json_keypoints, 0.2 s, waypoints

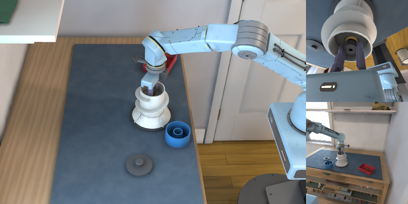R 648 -85 151, 0 0 -100, -45 -89 0, 27. Base. Camera 732 1052 1158, -5 -72 -69, -100 4 4
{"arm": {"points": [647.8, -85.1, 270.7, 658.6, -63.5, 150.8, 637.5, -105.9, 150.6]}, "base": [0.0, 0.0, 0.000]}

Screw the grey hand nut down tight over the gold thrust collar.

{"arm": {"points": [649.1, -84.4, 270.7, 662.1, -58.7, 150.6, 636.0, -111.1, 150.8]}, "base": [-0.1, 0.0, 0.000]}
